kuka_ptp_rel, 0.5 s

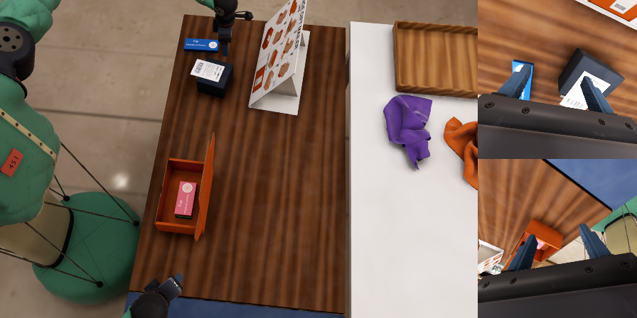R joints 60 73 -75 130 -91 64 -81, 552 -264 197, 1 42 -91, -71 -63 -30, 70. L joints 66 86 -84 105 -97 72 -158, 609 655 137, 0 0 -100, 4 -100 0, 83. Torso joints 739. Base. Camera 766 -436 1480, -4 42 -91, 99 11 0

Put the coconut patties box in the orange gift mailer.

R: PTP_REL {A1 0.01, A2 0.27, A3 0.04, A4 0.48, A5 -0.16, A6 -0.09, A7 0.23}
L: PTP_REL {A1 0.00, A2 0.39, A3 0.02, A4 0.42, A5 -0.01, A6 -0.15, A7 0.05}
SET_base({forward -66.4, left 46.7, turn_left 0.00})
